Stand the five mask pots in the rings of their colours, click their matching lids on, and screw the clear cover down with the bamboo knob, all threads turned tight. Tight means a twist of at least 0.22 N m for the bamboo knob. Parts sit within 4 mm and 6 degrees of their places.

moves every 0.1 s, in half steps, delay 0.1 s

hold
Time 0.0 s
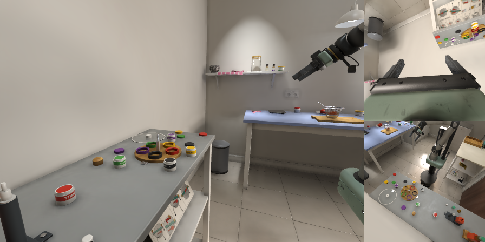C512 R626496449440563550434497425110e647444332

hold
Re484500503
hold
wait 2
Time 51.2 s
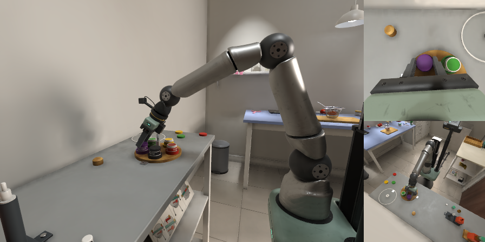C512 R458560422446583513524500597044e570477389

hold
R502510499
R502496499
R502492499
R500490500
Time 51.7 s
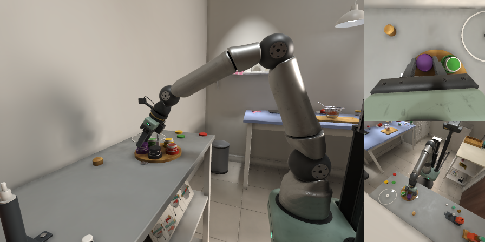C512 R458559422448584513524500597043e570477389

hold
hold
hold
R500506500
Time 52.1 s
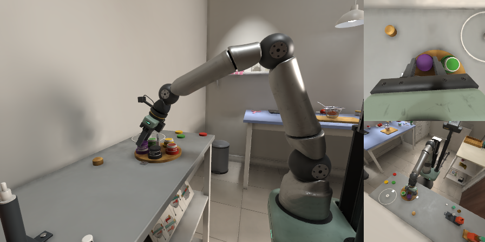C512 R459558422448585513524500597043e570477389

R500510500500498500516
R500508500
hold
hold
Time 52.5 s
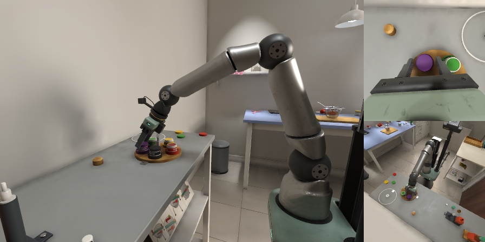C512 R459560422448585512524500597059e569477389

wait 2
R501482502
R503466507500502500500
R515468532500504500500
R529480559500508500500
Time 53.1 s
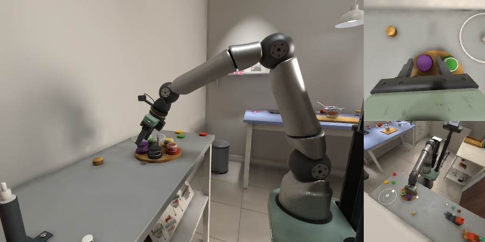C512 R459555423448585513524500597059e572476390

R542490582499512498500
R551496590499514498500
R557502593500518497500
R558504592500520497500e511496507
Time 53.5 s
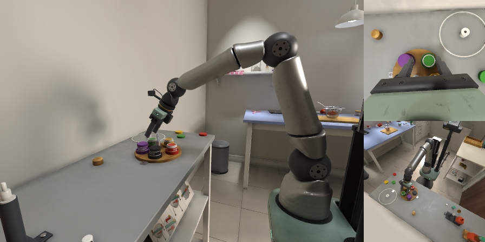C512 R469553441450585517534500594059e576475393

R560508591499520498500
R563510588500518500500
R564512590502518499500
R563514585500518497500
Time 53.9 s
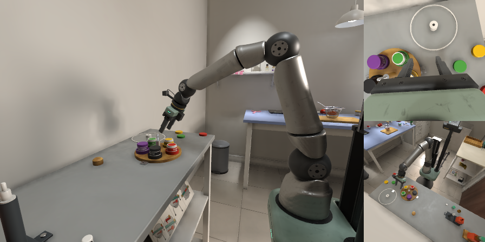C512 R483555461454585524547500588059e578474396

R559520581499516498500
R554520574499514498500
R539522556500510500500
R523520535
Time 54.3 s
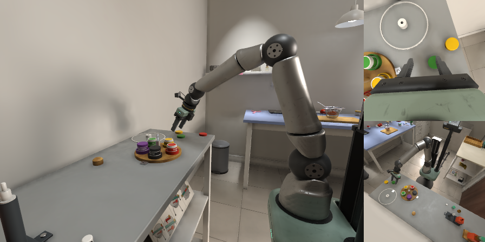C512 R496559478458586529557500582059e578475401

R511512517502502499500
hold
hold
R500500500
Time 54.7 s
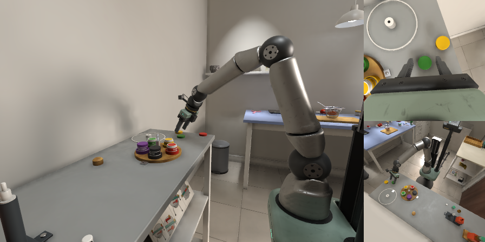C512 R498561481459586530558500581059e577475401

R500504500
R500518500
R500534500
R500538500
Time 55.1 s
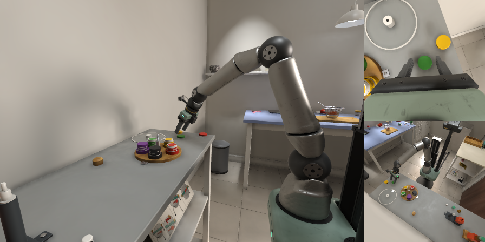C512 R498565481459586530558500581059e576476402

R499530498
R500516497
hold
hold
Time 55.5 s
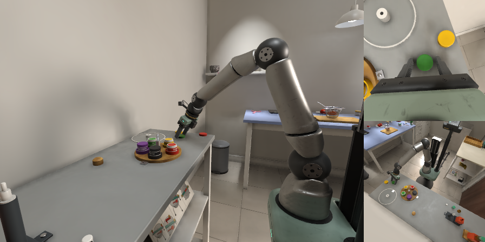C512 R498569481459586530558500581059e575477403

R498500501500500500477
hold
R500500500
hold
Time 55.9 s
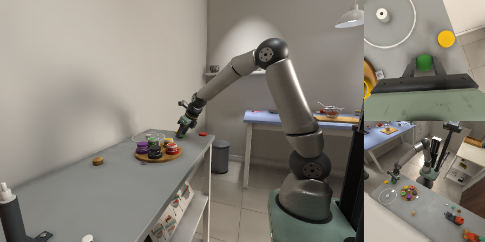C512 R498569481459586530558500581043e575477403

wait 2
R499484498500500500490
R495466494
R481458477500498500500
R465460456500494500500
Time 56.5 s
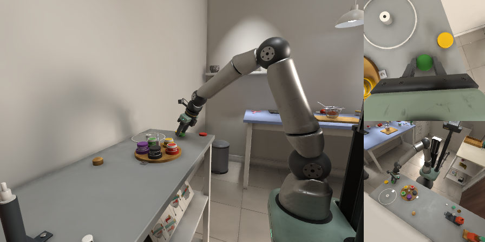C512 R497565480459586530558500582043e576476401

R454462439500492500500
R447464430500492500500
R442470424500490500500
R440474422498488501500
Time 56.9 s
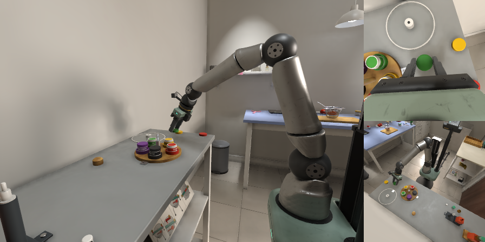C512 R486556466457586527553499585043e577475396

R440478422498488501500
R440482422500490500500
R443490425500492500500
R449496433500492500500
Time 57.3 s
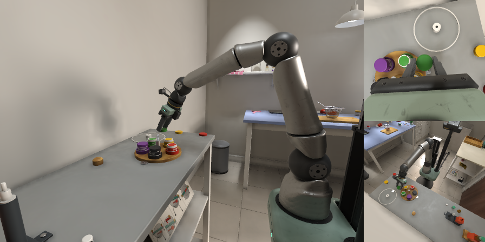C512 R473552449455586523546500589043e574475392

R464506452
R479514471
R490510488498498501500
hold
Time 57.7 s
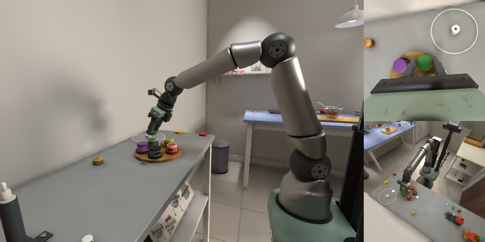C512 R466553440454586522543500590043e571476391

R501500502
hold
R500502500
R500514500
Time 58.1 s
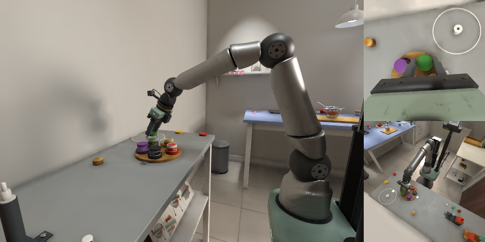C512 R466554440454586521543500591043e571476391

R500526500
R501528502
R500522500
R500526500
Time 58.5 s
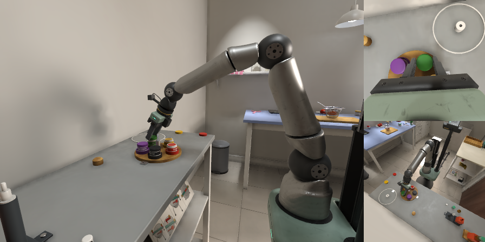C512 R466559440454586521543500590043e570477391

R500530500
R502530499
hold
hold
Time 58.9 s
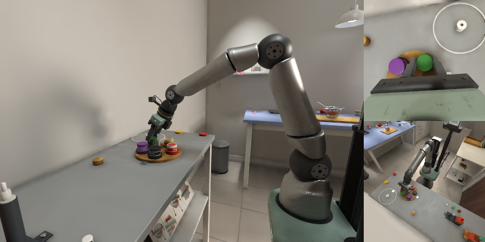C512 R466560440452585522543501590043e570477391

R500510500
R500496500
R500492500499500496500
R500492500
R500496500
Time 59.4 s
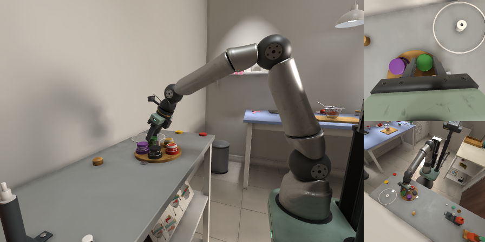C512 R466559440454586521543500590043e569477391

hold
hold
hold
R500504500
R500510500500500500516
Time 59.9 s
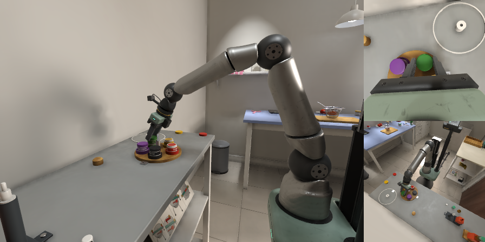C512 R466559440454586521543500590043e569477391

hold
hold
hold
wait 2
R501484502
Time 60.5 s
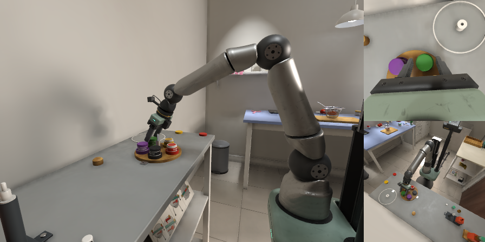C512 R466560440454586521543500590059e569477391

R503466507
R514466530500504500500
R524476555500506500500
R537486578500508500500e507498512
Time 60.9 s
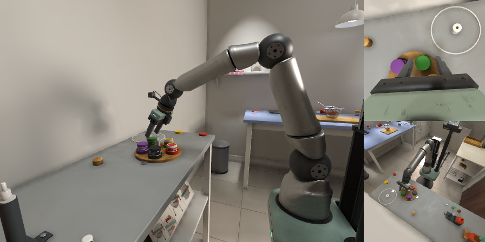C512 R468554444455586522544500590059e572476393

R543492592500510500500
R543500596500510500500
R543504599500512500500
R545506597500514500500
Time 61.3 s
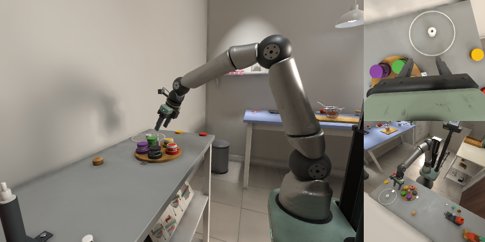C512 R477553464456586525551500586059e571477398

R545508597503514500500
R545512597503512500500
R543516596500512500500
R543520592500512500500
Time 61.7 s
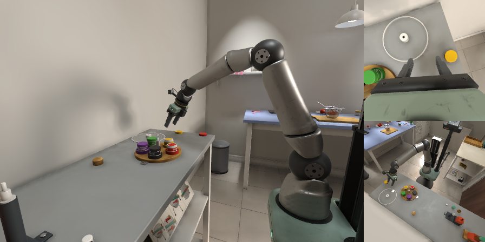C512 R487555486459586530559500581059e569479406

R538522582500510500500
R526524558
R515524534
R507514515501502502500
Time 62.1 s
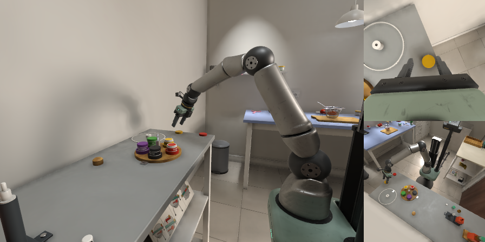C512 R494560501461586532563500577059e567482413

hold
hold
hold
R502518499
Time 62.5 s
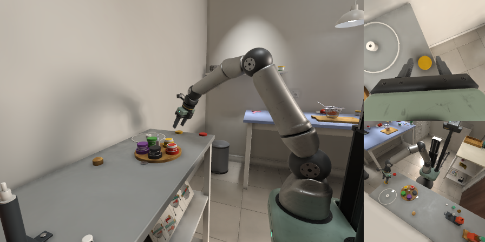C512 R495561503460586533564500577059e567482413

R500536497
R500540500
R500530500
R500516500
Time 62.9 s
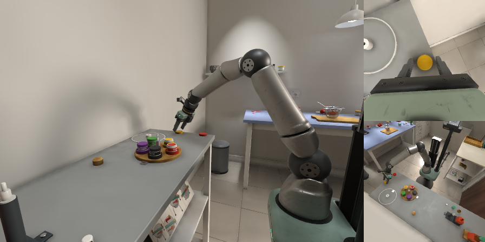C512 R495568502461586533564500577059e566483415

hold
hold
R500500500500500497477
hold
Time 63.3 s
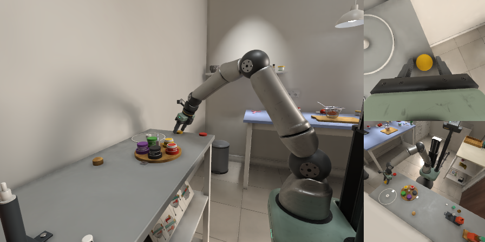C512 R495569502461586533564500577055e565483415

R499500498500500500500
hold
hold
R500500500500500500490
